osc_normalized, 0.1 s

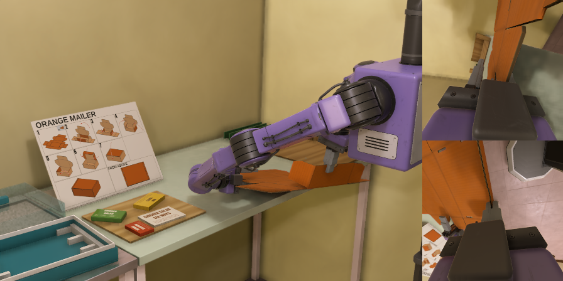R 282 -4 967, 18 3 -98, -98 8 -18, 2. L 526 64 889, -21 -96 -17, -12 20 -97, 39. Base. Camera -596 1466 1554, 65 -70 -29, -73 -69 1

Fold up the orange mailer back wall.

[0.000, 0.000, 0.000, 0.000, 0.000, 0.000, 0.97, 0.000, 0.000, 0.000, 0.000, 0.000, 0.000, 0.18, 0.000, 0.000, 0.000]
